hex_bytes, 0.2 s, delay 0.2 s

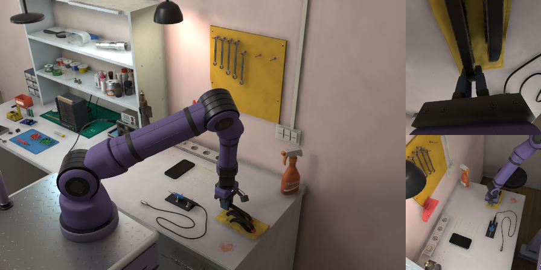R 81 1128 1336, 0 100 0, -63 0 -78, 12. Camera 1167, -1 51 86, 100 1 0

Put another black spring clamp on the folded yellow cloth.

7FF80080C7FD80080ABA1
